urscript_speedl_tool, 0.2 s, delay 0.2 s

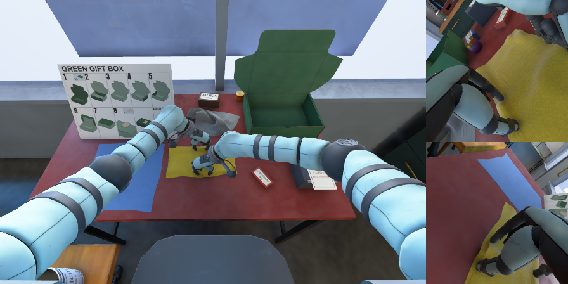R -43 650 322, -3 100 0, -100 -3 0, 22, tips 12 10 105, 13 53 106, 5 37 62. L -40 651 435, 3 100 1, -100 3 -1, 24, tips 13 -8 104, 13 -52 106, 6 -37 62. Base. Head 0 52. Camera 1464, 0 81 58, 100 0 0

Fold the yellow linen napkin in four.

speedl(in_tool([0.000, 0.000, 0.000, 0.00, 0.00, 0.00]), a=5) # right
rq_move(254) # right
set_thumb([0.000, 0.012, -0.002]) # right
set_index([0.003, -0.018, -0.004]) # right
set_middle([0.000, 0.000, 0.000]) # right
speedl(in_tool([0.000, 0.000, 0.000, 0.00, 0.00, 0.00]), a=5) # left
rq_move(196) # left
set_thumb([0.000, 0.000, 0.000]) # left
set_index([0.002, 0.017, -0.003]) # left
set_middle([0.000, 0.000, 0.000]) # left
set_base([0.000, 0.000, 0.00])
set_head([0.00, 0.00])
